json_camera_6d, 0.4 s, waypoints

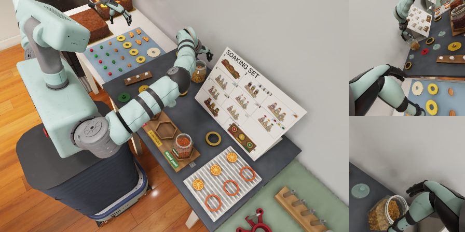R 132 -277 1097, -2 54 84, 91 -33 24, 80, tips 13 -7 104, 18 86 105, 4 85 105. L -275 -479 1119, -2 54 84, -100 -7 2, 75, tips 12 5 104, 18 -83 105, 3 -83 105. Base. Camera 1745, 2 -54 -84
{"right": {"position": [0.132, -0.277, 1.097], "rotation": [-0.404, -0.776, 0.484, 0.915, -0.329, 0.236], "gripper": 0.080, "thumb": [0.013, -0.007, 0.104], "index": [0.018, 0.086, 0.105], "middle": [0.004, 0.085, 0.105]}, "left": {"position": [-0.275, -0.479, 1.119], "rotation": [-0.073, 0.838, -0.541, -0.997, -0.072, 0.024], "gripper": 0.075, "thumb": [0.012, 0.005, 0.104], "index": [0.018, -0.083, 0.105], "middle": [0.003, -0.083, 0.105]}, "base": [0.000, 0.000, 0.000]}

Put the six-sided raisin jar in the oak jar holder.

{"right": {"position": [0.131, -0.262, 1.120], "rotation": [-0.403, -0.777, 0.484, 0.915, -0.328, 0.235], "gripper": 0.080, "thumb": [0.013, -0.006, 0.104], "index": [0.018, 0.086, 0.105], "middle": [0.004, 0.085, 0.105]}, "left": {"position": [-0.275, -0.479, 1.119], "rotation": [-0.073, 0.839, -0.540, -0.997, -0.072, 0.023], "gripper": 0.075, "thumb": [0.012, 0.005, 0.105], "index": [0.018, -0.083, 0.105], "middle": [0.003, -0.084, 0.105]}, "base": [0.000, 0.000, 0.000]}
